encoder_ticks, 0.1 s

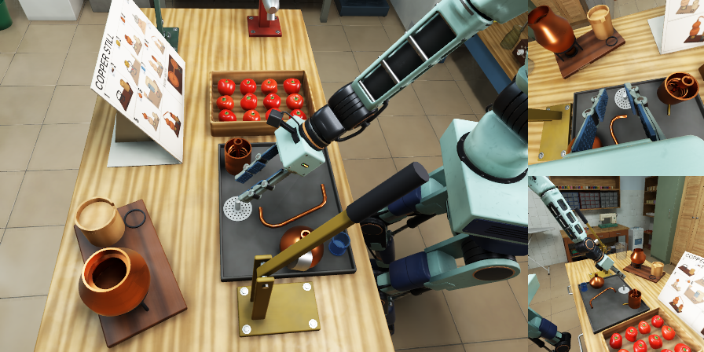R joints -33 26 -21 131 146 20 34, 550 153 946, 62 23 -75, 34 -94 -1, 40. Torso joints 374. Base. Camera 479 588 1597, 5 -58 -81, -98 -17 6
1667,2348,1805,3533,3708,2278,2438,40,374,0,0,2048

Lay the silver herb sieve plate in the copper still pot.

1658,2403,1779,3543,3736,2335,2417,40,373,0,0,2048
